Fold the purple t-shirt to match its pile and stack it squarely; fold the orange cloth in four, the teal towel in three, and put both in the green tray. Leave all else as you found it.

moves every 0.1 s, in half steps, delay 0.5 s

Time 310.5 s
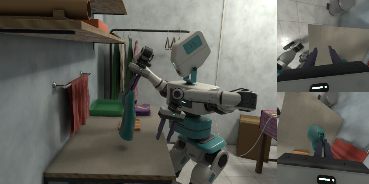C512 R486572567461591489412459475008e498532645 L534624520474596506405476480050e619558482

hold
hold
hold
hold
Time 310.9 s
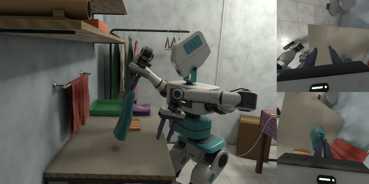C512 R486572567461591489412459475008e498532645 L534624520474596506405476480050e619558482

R500496500 L500496500
R500484500e502482499 L500484500e498482501
R500466500e502466499 L500466500e498464501
R500452500e502456499 L500454500e498456501
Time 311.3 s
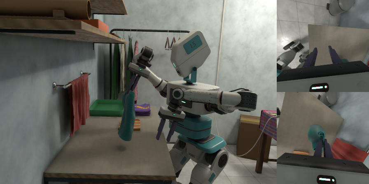C512 R486572567461591489412459475008e498532645 L534624520474596506405476480050e619558482

R500450500e503456498 L500450500e498456501
R500454500e503458498 L500454500e498458501
R500460500e502460499 L500460500e500462500
R500464500e500462500 L500464500e499464498
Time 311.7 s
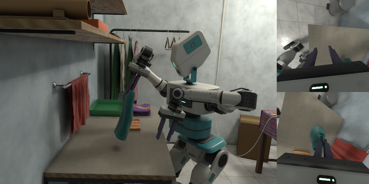C512 R486570567461591489412459475008e498529644 L534621520474596506405476480050e619554482

R500464500e500462500 L500464500e499462498
R500470500e497464499 L501470502e499464498
R500482500e496474500 L501484502e499474498
Le500488500
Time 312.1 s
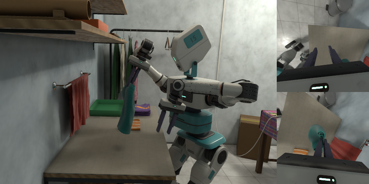C512 R486559567461591489412460475008e498519644 L534611520474596506405476480050e619545482

hold
hold
R500498500
hold
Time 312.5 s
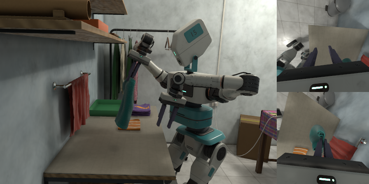C512 R486553567461591489412459475008e498513644 L534604520474596506405476480050e619539482

hold
B497500506
B492500517
B485500530
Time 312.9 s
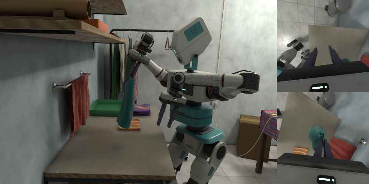C512 R486552567461591489412460475008e497512645 L535604520474596506405476480050e619538482

R504498500 L503500498 B479499542
R503498498 B474499552
B471498561
R502498499 B468498568
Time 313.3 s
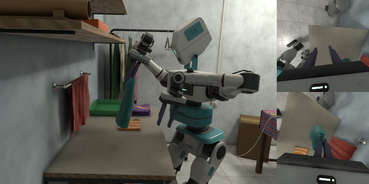C512 R486552566461591489412460475008e498512644 L535604520474596506405476479050e620538483

L503498501 B465498573
B463498576
B462497577
B463497575
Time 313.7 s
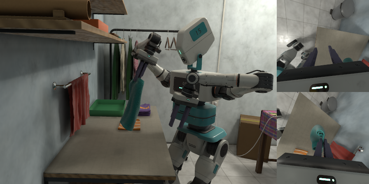C512 R502552557463591484416460463008e503512634 L557604518473596502409476466050e651538495

R498500501500498500500 L498500501499498498500 B465497572
B468498567
B471498561
B475499552
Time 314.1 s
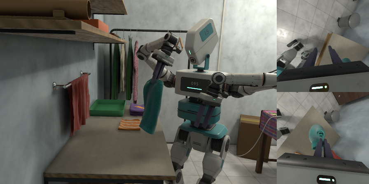C512 R529552546467591476427459445008e513512621 L592604520473596496419475447050e689538520

B480499541
R497500499 L497500499 B486500530
B492500518
R497500499 L496500498500502500500 B496500506
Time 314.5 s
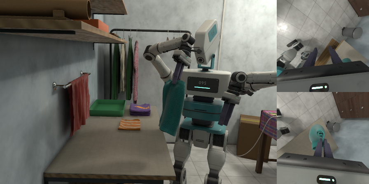C512 R556552542473591469441459431008e524512613 L623604531475596490433476430050e716538550

R497500499500500500500 B492500500
B481500499
B468500500
B457500500
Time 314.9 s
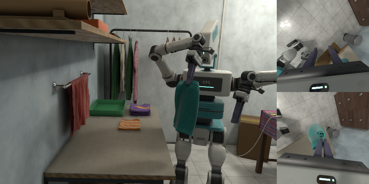C512 R571552543477591466449459424008e530512609 L638604539477596487441475423050e727538565

B448500500
B442500500
B437500500
B435500500
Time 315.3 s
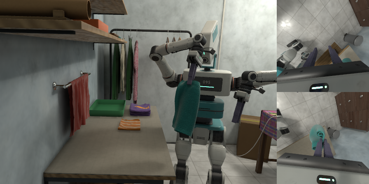C512 R572552547477591467449460424008e531512617 L639604544477596488441476423050e729538572

B436500499
B440500499
B445500500
B452500500
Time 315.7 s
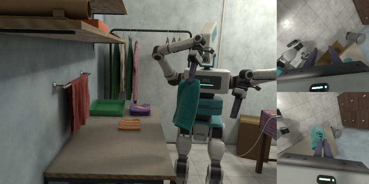C512 R577552567477591467449459424008e536512634 L645604563477596487441476423050e734538589

B461500500
B472500500
B484500500
B495500498
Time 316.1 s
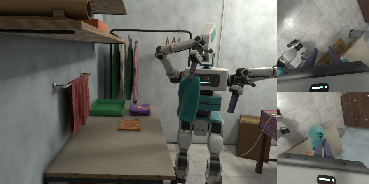C512 R586552597477591466449459424008e545512666 L653604593477596487441475423050e743538622

B501500493
R499502498 B502500483
B500500473
R499498503500500500500 L498500501 B499500463
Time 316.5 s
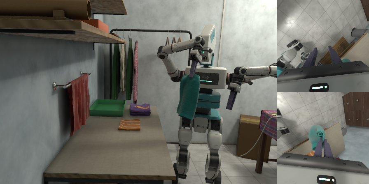C512 R590552612477591466449459424008e548512679 L657603608476596487441475423050e746538634

L498500501 B499500454
R498500501 B500500445
L498500501 B500500438
R498500501 L498500501 B500500432
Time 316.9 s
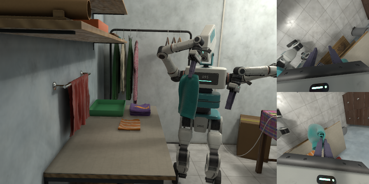C512 R586552614476591467446459426008e547512684 L653604607476596488438475425050e742538629

B500500428
R498500501500502500500 B500500424
B500500421
B500500420
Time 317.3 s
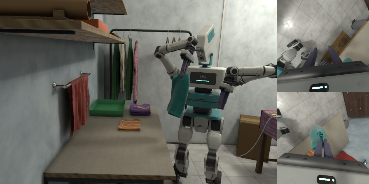C512 R571552624471591471436459435008e542512700 L636604608475596492428476435050e726538615

B500500421
B500500422
B500500425
B500500429
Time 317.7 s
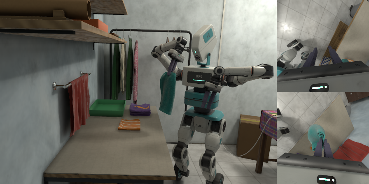C512 R551552644465591478423459451008e540512725 L611604613474596498415476453050e699538600

B500500434
R502498499 B500500441
B500500449
B500500457
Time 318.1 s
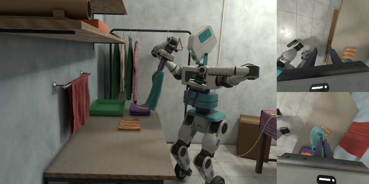C512 R535552669461591487413459471008e544512750 L587604625474596504406476475050e670538591

B500500465
B500500475
R501500497 L502500499 B500500486
L502500496
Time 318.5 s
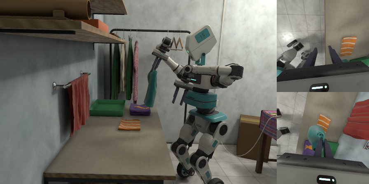C512 R528552691460591495409459488008e551512768 L569604638475596509403476493050e646538589

R501500497
hold
hold
hold
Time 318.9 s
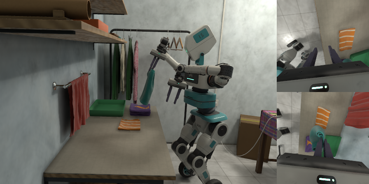C512 R525552703459591499409459497008e555512776 L562604646476596511403476502050e635538590

hold
hold
hold
hold
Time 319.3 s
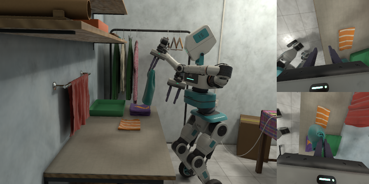C512 R525552702459591499409459497008e555512775 L562604646476596511403475503050e636538589

hold
hold
hold
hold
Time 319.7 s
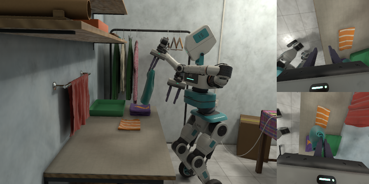C512 R525552703459591499409459497008e555512775 L562604646476596511403475503050e636538589

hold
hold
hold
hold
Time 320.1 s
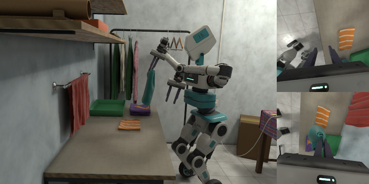C512 R525552703459591499409459497008e555512775 L562604646476596511403475503050e636538589

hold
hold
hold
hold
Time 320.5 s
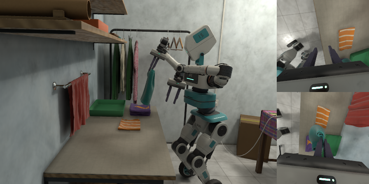C512 R525552703459591499409459497008e555512775 L562604646476596511403475503050e636538589

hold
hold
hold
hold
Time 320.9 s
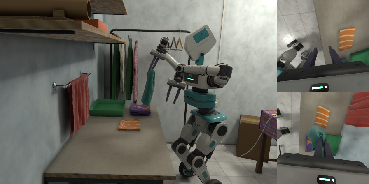C512 R525552703459591499409459497008e555512775 L562604646476596511403475503050e636538589

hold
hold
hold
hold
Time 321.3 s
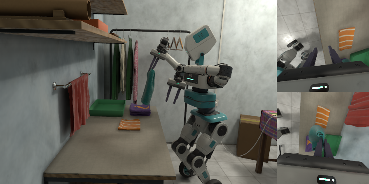C512 R525552703459591499409459497008e555512775 L562604646476596511403475503050e636538589

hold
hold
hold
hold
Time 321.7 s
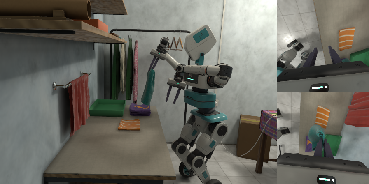C512 R525552703459591499409459497008e555512775 L562604646476596511403475503050e636538589

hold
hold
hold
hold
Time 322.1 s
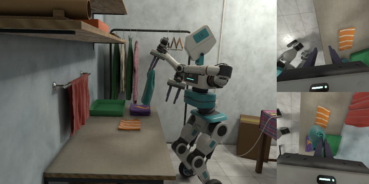C512 R525552703459591499409459497008e555512775 L562604646476596511403475503050e636538589

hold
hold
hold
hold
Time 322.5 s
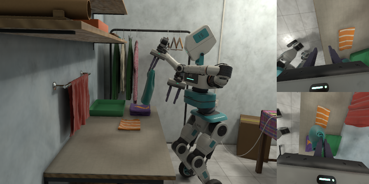C512 R525552703459591499409459497008e555512775 L562604646476596511403475503050e636538589

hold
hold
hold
B502500500
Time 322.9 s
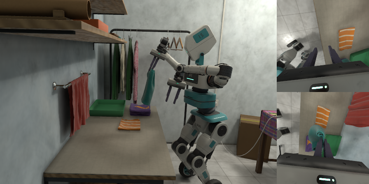C512 R525552703459591499409459497008e555512775 L562604646476596511403475503050e636538589

B509500500
B522500500
B536500500
B548500500
B556500500
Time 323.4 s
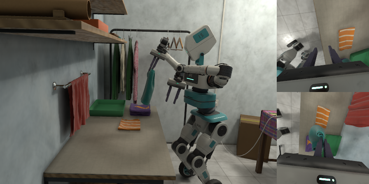C512 R525552703459591499409459497008e555512775 L562604646476596511403475503050e635538589

B560500500
B561500500
B559500500
B553500500
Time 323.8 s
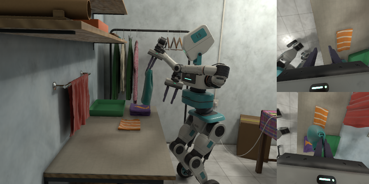C512 R515552699459591499409459497008e542512770 L552604642476596511403475503050e622538584

B544500500
B533500500
B520500500
hold
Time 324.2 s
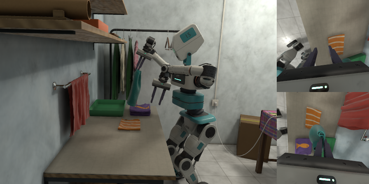C512 R490552689459591499409459497008e517512761 L527604632476596511403475503050e598538575

hold
B500500500
hold
hold
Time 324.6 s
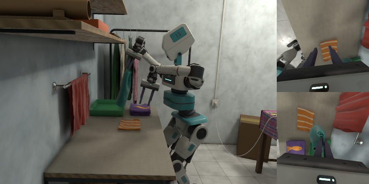C512 R474552683460591499409460497008e504512756 L511604626476596512403476503050e585538570

hold
hold
hold
hold
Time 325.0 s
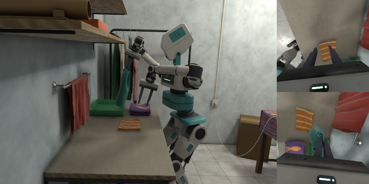C512 R473552683459591499409459497008e502512755 L510604626476596511403475503050e583538570

hold
hold
hold
hold
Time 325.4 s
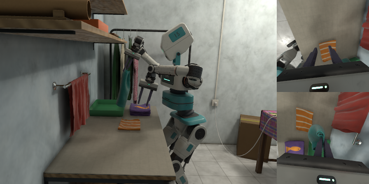C512 R473552683459591499409459497008e502512755 L509604626476596511403475503050e583538570

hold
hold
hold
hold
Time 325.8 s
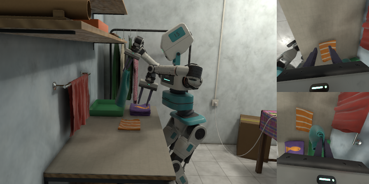C512 R473552683459591499409459497008e502512755 L509604626476596511403475503050e583538569

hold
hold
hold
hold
